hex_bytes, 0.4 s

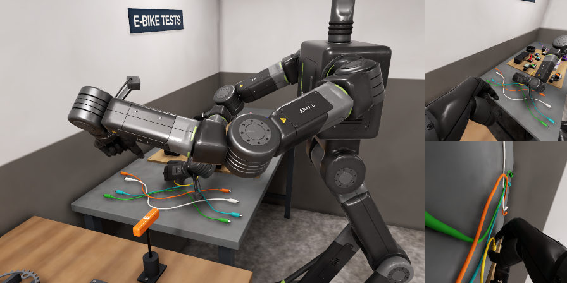R -161 590 1159, -6 57 82, -100 -2 -5, 10, tips 14 29 124, 15 65 125, 7 43 74, -10 40 66, -21 39 60. L -198 306 754, 45 82 36, 62 0 -78, 11, tips 15 -29 125, 15 -66 126, 6 -44 74, -10 -40 66, -21 -39 60. Base. Camera 1421, -1 35 94, 100 2 0

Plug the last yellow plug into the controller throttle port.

7FC8037F8800800800F707FE8417FE8017CE8008008008008008008008008008007F98017FF800800800E20800800800800800800800800800800800800800800800800800800
